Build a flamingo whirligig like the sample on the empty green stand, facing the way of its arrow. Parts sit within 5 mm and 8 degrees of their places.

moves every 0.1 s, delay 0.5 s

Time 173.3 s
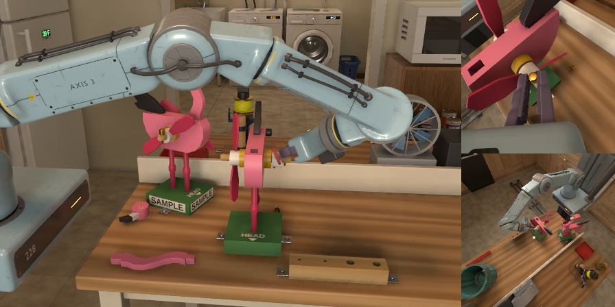C522 R527581454433550555564500577011e484527422

R503499498
R508495495
R511488492
R509477490
R500466490500500500503
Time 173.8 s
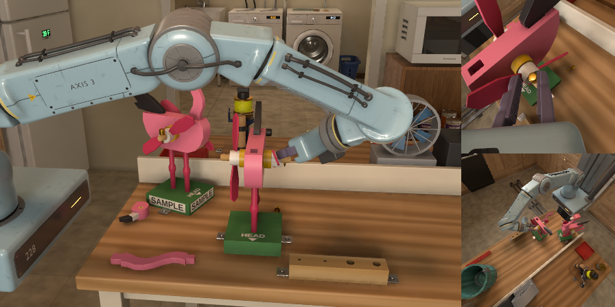C522 R527581454433550555564500577024e484527422

R486458493
R475451496501500500503
R469451498
R469454497
R469457497
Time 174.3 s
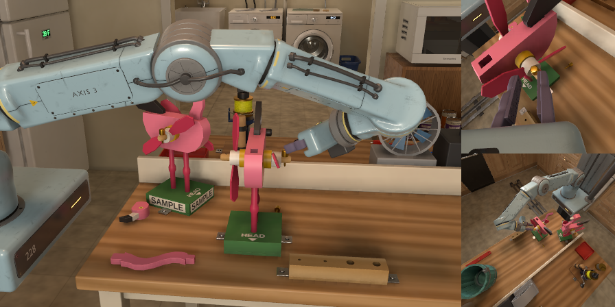C522 R531575451433550555564500577024e485531420

R472464497
R478476498
R487488498
R494495499
R498499500
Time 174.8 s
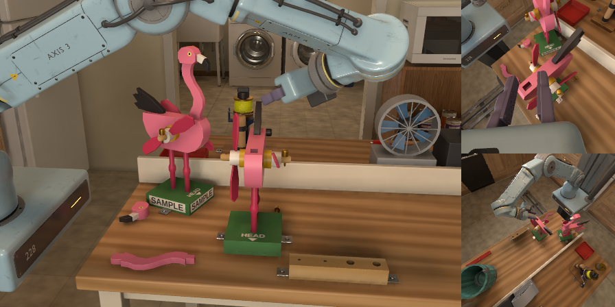C522 R518551449434550556564500577028e474504417

hold
hold
hold
hold
R501500501
